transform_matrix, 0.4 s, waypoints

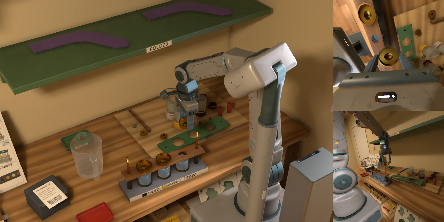R 417 68 204, 0 0 -100, 98 -19 0, 59. Base. Camera -764 872 1328, 68 -41 -60, -53 -85 -1
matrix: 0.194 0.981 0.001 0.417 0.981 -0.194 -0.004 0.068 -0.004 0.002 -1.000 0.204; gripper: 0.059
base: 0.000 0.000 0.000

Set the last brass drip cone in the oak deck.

matrix: 0.081 0.997 0.002 0.378 0.997 -0.081 0.002 0.133 0.002 0.002 -1.000 0.155; gripper: 0.050
